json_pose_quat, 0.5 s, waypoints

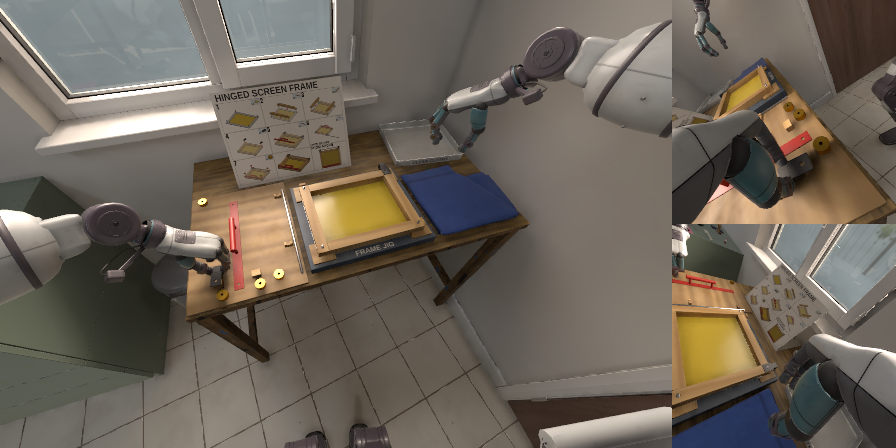R 728 -400 224, -1 0 -100, 68 74 -1, 50, tips 22 23 153, 30 93 155, 6 93 154. L 528 268 29, 0 0 -100, -16 99 0, 4, tips 21 -40 153, 24 -74 154, 9 -54 85. Base. Head -8 54. Camera 185 -10 641, 59 -8 -80, -13 -99 0
{"right": {"position": [0.728, -0.400, 0.224], "rotation": [0.003, -0.363, -0.932, 0.003], "gripper": 0.050, "thumb": [0.022, 0.023, 0.153], "index": [0.030, 0.093, 0.155], "middle": [0.006, 0.093, 0.154]}, "left": {"position": [0.528, 0.268, 0.029], "rotation": [0.001, -0.082, 0.997, 0.000], "gripper": 0.004, "thumb": [0.021, -0.040, 0.153], "index": [0.024, -0.074, 0.154], "middle": [0.009, -0.054, 0.085]}, "base": [0.000, 0.000, 0.000], "head": [-0.134, 0.935]}

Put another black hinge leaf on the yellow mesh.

{"right": {"middle": [0.006, 0.094, 0.154]}, "left": {"position": [0.548, 0.250, 0.092], "gripper": 0.000, "thumb": [0.023, -0.053, 0.148], "index": [0.026, -0.061, 0.150], "middle": [0.009, -0.054, 0.080]}, "head": [-0.133, 0.935]}
